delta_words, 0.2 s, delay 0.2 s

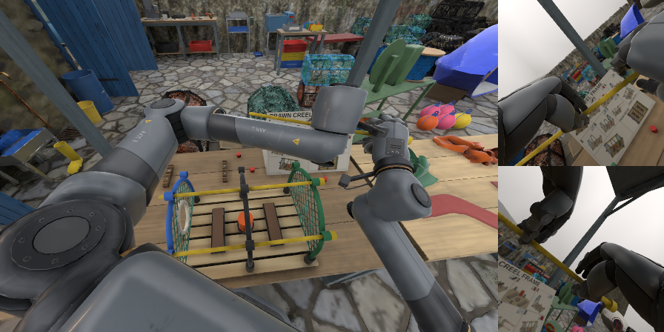R 335 283 379, 28 49 82, 10 -87 48, 22, tips 17 28 124, 25 66 125, 6 67 125, -14 66 120. L 218 277 418, 10 92 39, -32 40 -86, 5, tips 17 -34 124, 24 -55 124, 6 -55 125, -13 -54 121. Base. Camera 656, 0 74 67, 100 0 0

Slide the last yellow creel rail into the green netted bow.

R near 1 close 13t500507500i500494500m500493500r500496500 L right 0 close 5t502480493i499512494m500505498r500501499 B500500500
